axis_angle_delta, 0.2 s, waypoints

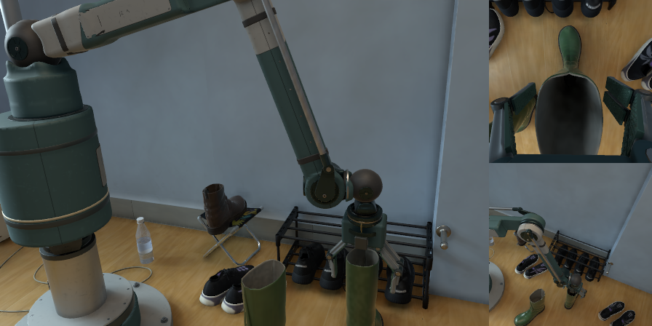R 773 -447 283, 8 7 -99, 70 -72 0, 151. Camera 133 -1258 1002, 33 88 -33, 93 -37 -6

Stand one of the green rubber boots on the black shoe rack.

position: 0.0 0.0 -2.0; rotation: -0.57 0.75 0.35 0.1
